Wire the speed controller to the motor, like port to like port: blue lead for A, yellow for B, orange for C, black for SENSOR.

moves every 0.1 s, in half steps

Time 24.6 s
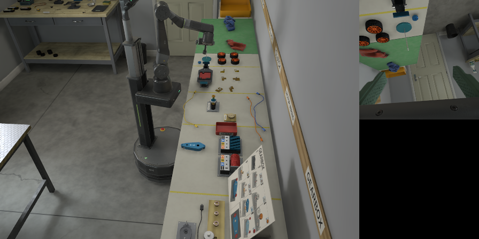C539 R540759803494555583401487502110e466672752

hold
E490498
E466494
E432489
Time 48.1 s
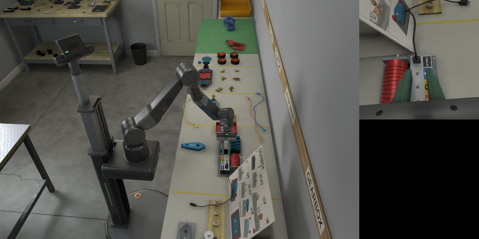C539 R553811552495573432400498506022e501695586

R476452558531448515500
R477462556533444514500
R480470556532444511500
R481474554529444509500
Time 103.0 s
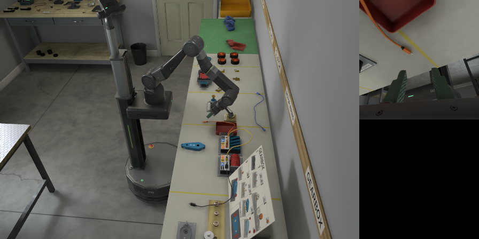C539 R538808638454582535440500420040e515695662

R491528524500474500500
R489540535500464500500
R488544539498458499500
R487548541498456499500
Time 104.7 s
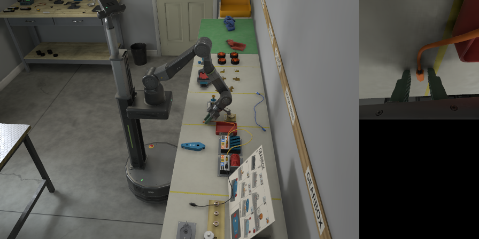C539 R532835654442582501498500400016e530705678

hold
hold
hold
hold
hold
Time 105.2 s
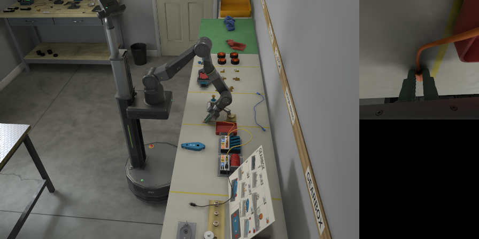C539 R532835654442582501498500400011e530705678

R497482500
R497456497
R499424489
R501404480
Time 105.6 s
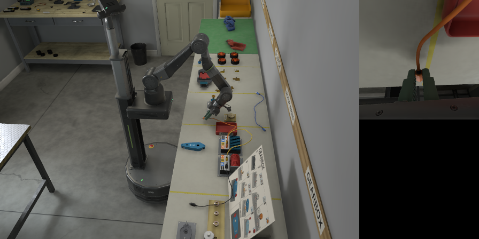C539 R532823653443582501498500400011e525699679

R504390467
R506386455498500496500
R511390447497500479500
R514396443492500462500
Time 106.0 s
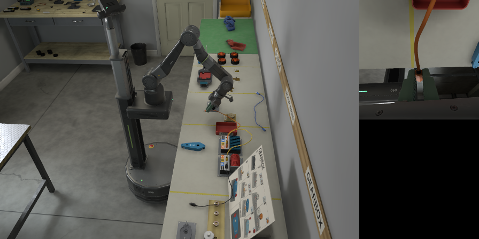C539 R534800643452588500498499400011e510685677

R515406445488500448500
R521412447488498440500
R522412446486498436500
R523408441485500437500
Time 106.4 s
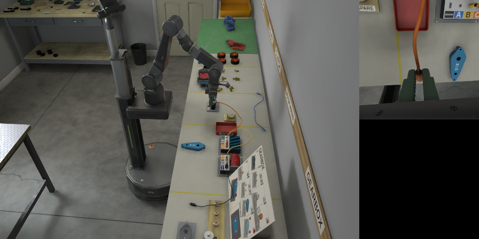C539 R539781631494599491496490401011e485670680

R521404431482500443500
R522404421482500453500
R522410409485502469500
R520422399488504480500
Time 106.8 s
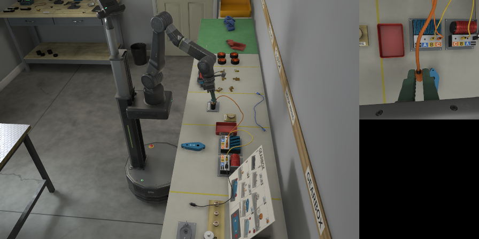C539 R543761613523595479491481402011e470664682

R518438392492504491500
R519448388497504497500
R526458386501504496500
R534464388505502488500
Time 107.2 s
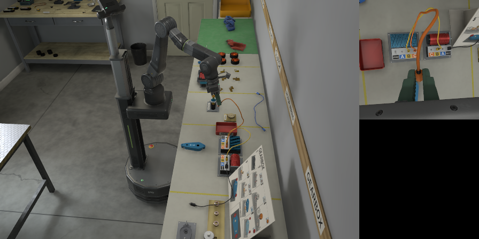C539 R548751588527594478488481403011e475668672

R550472393508500475500
R570478402511498462500
R590488414511496449500
R603500427509496440500
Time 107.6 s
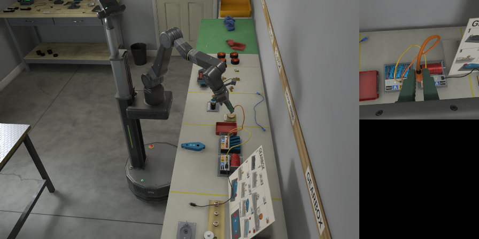C539 R565747567554583486486493401011e484677655

R594526441507496438500
R572554451506496443500
R530586470504498461500
R491608489500500482500
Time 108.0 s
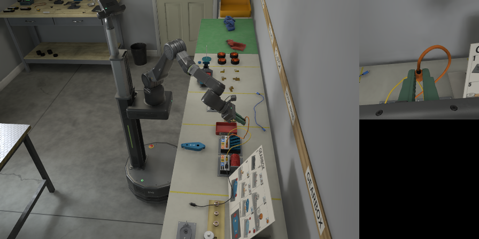C539 R577762558578562491487501401011e488688640

R466618506
R458620509
R458620509
R458618509
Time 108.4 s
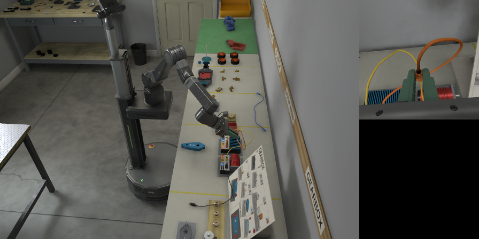C539 R569787559579560490487501401011e488693633

R458608509
R458596509
R461578506
R465562507
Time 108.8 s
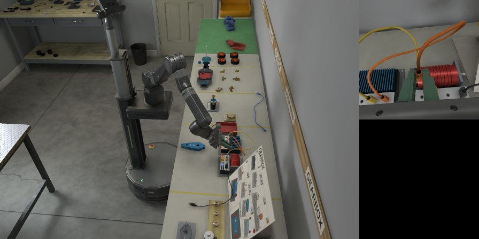C539 R560807560579561490487501401011e487701625

R471544507
R479528506
R487512503
hold
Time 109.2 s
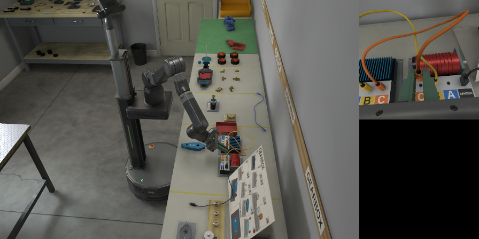C539 R557813560579561490487501401011e486704622

hold
hold
R500510503500500497500
R500520503498500496500
R500524503497502495500
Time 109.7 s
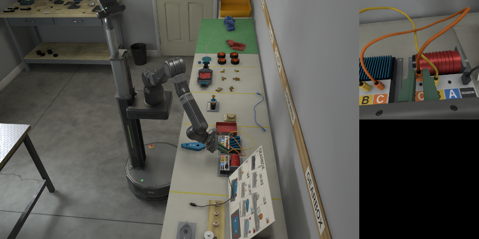C539 R557815560580560490487501401011e486706620

R499518504497502495500
R499516504498500496500
R499514502
R499512502
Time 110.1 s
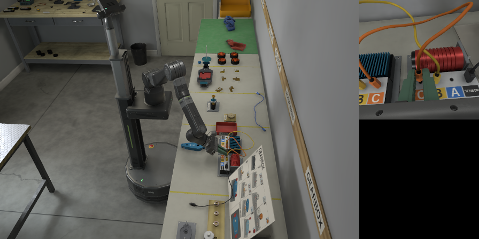C539 R557819561581557489486500401011e487709618

R497512503
R497512503
R497516503
R500522503
